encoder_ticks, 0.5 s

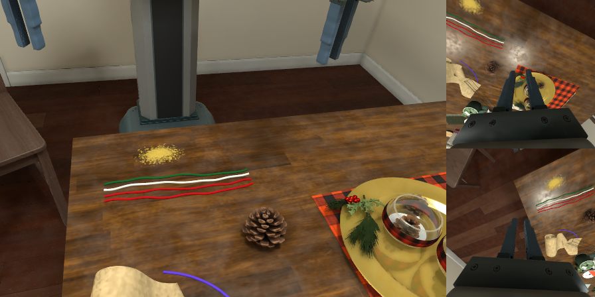R joints 13 123 135 0 -90 15, 693 -319 286, 0 0 -100, 47 88 0, 15. L joints -2 147 190 0 -90 28, 789 150 286, 0 0 -100, -45 89 0, 22. Torso joints 796. Camera 1261 -184 542, -71 25 -66, 26 96 8
2195,123,135,2045,1024,2218,15,2031,147,190,2049,1026,2368,22,796

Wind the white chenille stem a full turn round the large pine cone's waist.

2176,133,144,2045,1022,2467,15,2017,147,189,2048,1024,2600,22,796
